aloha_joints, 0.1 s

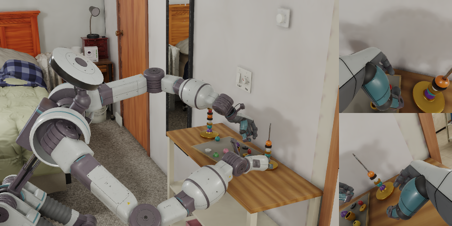R joints 87 38 -41 89 68 -43 61, 941 -106 899, 14 85 -50, 99 -16 -1, 59, tips 22 19 153, 30 98 155, 6 98 154. L joints 134 31 -102 82 59 -68 118, 991 112 914, 29 -36 -89, -67 -74 8, 22, tips 24 -29 133, 25 -87 135, 8 -54 93. Torso joints 289. Base. Camera 370 -1829 1787, 10 93 -34, 99 -10 0
[2.346, 0.544, -1.780, 1.429, 1.036, -1.187, 2.055, 0.18, 0.024, -0.029, 0.133, 0.025, -0.087, 0.135, 0.008, -0.054, 0.093, 1.518, 0.665, -0.724, 1.548, 1.190, -0.753, 1.061, 0.49, 0.022, 0.019, 0.153, 0.030, 0.098, 0.155, 0.006, 0.098, 0.154, 0.289, 0.000, 0.000, 0.000]

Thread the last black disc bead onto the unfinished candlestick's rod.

[2.336, 0.632, -1.786, 1.458, 1.073, -1.165, 1.969, 0.18, 0.025, -0.028, 0.133, 0.025, -0.088, 0.135, 0.009, -0.054, 0.093, 1.516, 0.664, -0.724, 1.546, 1.191, -0.751, 1.058, 0.49, 0.022, 0.019, 0.153, 0.030, 0.097, 0.155, 0.006, 0.098, 0.155, 0.291, 0.000, 0.000, 0.000]
